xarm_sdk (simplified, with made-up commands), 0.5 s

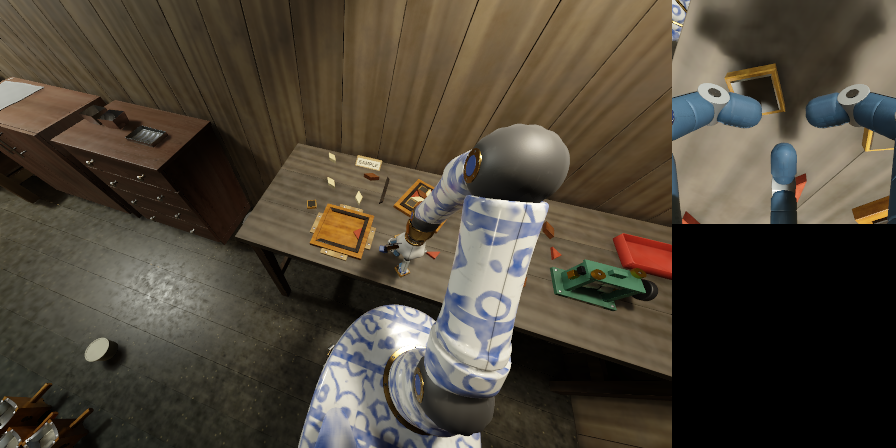R 410 78 847, 1 0 -100, 100 4 1, 31, tips 0 -24 133, 21 12 133, -20 12 133. Base. Camera 7 175 1584, 52 19 -83, 34 -94 0
arm.set_servo_cartesian([409.7, 77.7, 847.0, 179.6, -0.2, 92.2])
arm.set_gripper_position(188)
arm.move_thumb(0.0, -24.0, 132.5)
arm.move_index(20.6, 11.8, 132.7)
arm.move_middle(-20.4, 11.6, 132.9)
base.move(0.0, 0.0, 0.0)

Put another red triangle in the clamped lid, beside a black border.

arm.set_servo_cartesian([411.4, -79.2, 848.5, 180.0, 0.3, 93.3])
arm.move_thumb(0.0, -24.2, 132.6)
arm.move_index(20.4, 11.6, 132.6)
arm.move_middle(-20.5, 11.6, 132.8)
base.move(-0.1, 0.0, 0.0)
